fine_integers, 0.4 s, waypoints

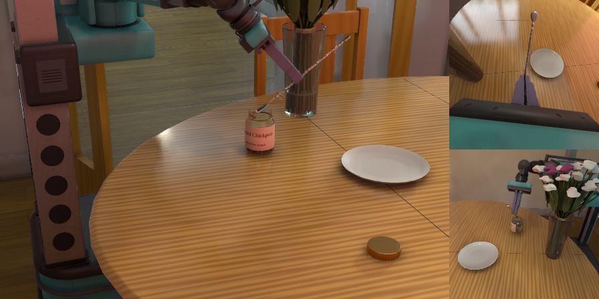R 384 -603 193, 64 -17 -75, -26 -97 0, 3. Camera -240 -1959 686, 28 86 -42, 95 -31 -1
38392,-60320,19255,28292,-3723,10754,264

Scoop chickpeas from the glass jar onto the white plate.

35946,-59723,19679,26086,-3418,14789,18
